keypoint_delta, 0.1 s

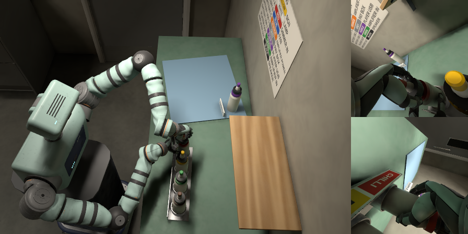R 38 1210 632, 85 53 -6, 7 -1 100, 50, tips 12 9 104, 17 71 105, 3 71 105. L 40 1127 633, 0 100 0, -79 0 -61, 45, tips 13 -11 104, 20 -68 105, 5 -68 105. Base. Camera 1306, 0 83 55, 100 0 0

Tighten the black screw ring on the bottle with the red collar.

R500500500500499515498500485t502536490i499476496m501486497 L499501501508500505493499494t500495500i500506500m500506500 B500500500
